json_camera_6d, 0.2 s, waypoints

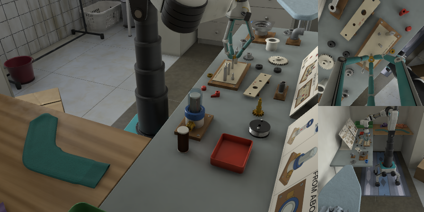R 283 -193 1121, 5 83 56, -93 -16 33, 16, tips 0 -14 199, 13 8 199, -12 8 199. Base. Camera 1377, -5 -83 -56
{"arm": {"position": [0.283, -0.193, 1.121], "rotation": [-0.360, 0.541, -0.760, -0.931, -0.161, 0.326], "gripper": 0.016, "thumb": [0.000, -0.014, 0.199], "index": [0.013, 0.008, 0.199], "middle": [-0.012, 0.008, 0.199]}, "base": [0.000, 0.000, 0.000]}

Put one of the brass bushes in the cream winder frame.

{"arm": {"position": [0.285, -0.170, 1.136], "rotation": [-0.360, 0.541, -0.760, -0.931, -0.160, 0.327], "gripper": 0.002, "thumb": [0.000, -0.004, 0.195], "index": [0.000, 0.000, 0.194], "middle": [0.001, -0.001, 0.194]}, "base": [0.000, 0.000, 0.000]}
